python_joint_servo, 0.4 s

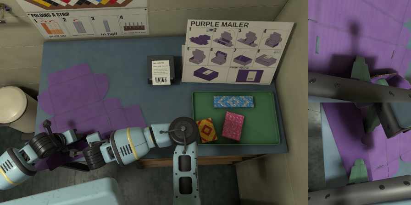R joints 108 27 -97 114 53 -82 0, 490 -69 855, 42 2 -91, 91 3 42, 0. L joints 99 26 -85 93 72 -60 70, 544 9 836, 19 -42 -89, 0 -90 43, 0. Torso joints 405. Base. Camera 243 -239 1945, 29 -9 -95, -33 -95 -1
right.servo_j([1.883, 0.470, -1.696, 1.997, 0.933, -1.436, 0.000])
right.gripper.move(0.000)
left.servo_j([1.719, 0.445, -1.492, 1.627, 1.265, -1.048, 1.223])
left.gripper.move(0.000)
torso.move(0.405)
base.move(0.000, 0.000, 0.000)

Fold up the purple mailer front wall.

right.servo_j([1.923, 0.478, -1.683, 2.069, 0.990, -1.483, 0.040])
left.servo_j([1.708, 0.436, -1.504, 1.612, 1.266, -1.050, 1.218])
